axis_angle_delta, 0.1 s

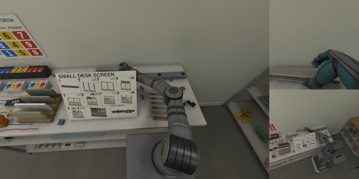R 716 236 43, 34 71 -61, 94 -29 18, 43, tips 12 11 105, 17 67 106, 4 67 105. Base. Camera 13 154 694, 59 -4 -81, -6 -100 0

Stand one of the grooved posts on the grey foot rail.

position: 0.6 2.0 -1.8; rotation: -0.04 1.00 0.03 0.5; gripper: 4.3; thumb: 0.0 0.0 0.0; middle: 0.0 0.0 0.1
base: 0.0 0.0 0.0
